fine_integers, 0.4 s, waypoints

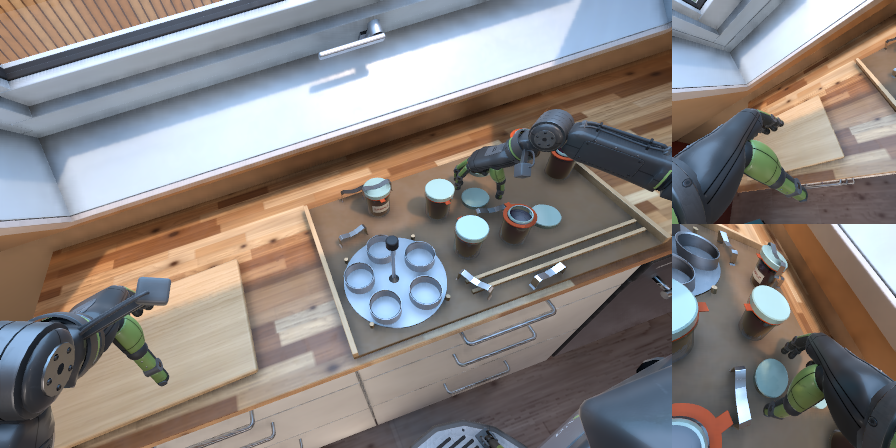R 530 -385 53, 0 -1 -100, 91 42 0, 83, tips 14 -2 124, 24 96 125, 6 96 125, -10 40 66, -21 39 60. L 463 336 306, 0 0 -100, -100 0 0, 96, tips 15 12 123, 21 -106 124, 4 -106 125, -13 -107 122, -28 -104 102. Base. Camera 149 156 720, 60 -23 -77, -53 -84 -16
52958,-38540,5286,16826,26462,-67,8264,1448,-208,12442,2390,9559,12549,618,9552,12519,-967,3982,6593,-2144,3871,5974,46334,33600,30626,22199,-22194,-40,9600,1506,1196,12310,2111,-10563,12425,399,-10617,12531,-1254,-10692,12153,-2813,-10436,10223,0,0,0

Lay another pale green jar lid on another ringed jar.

53141,-38335,2471,16820,26463,-63,8315,1453,-199,12445,2386,9564,12546,614,9559,12515,-971,3979,6585,-2124,3864,5976,46345,33613,30618,22196,-22191,-44,9600,1501,1195,12310,2112,-10563,12425,399,-10617,12531,-1257,-10692,12153,-2815,-10435,10223,11,12,2
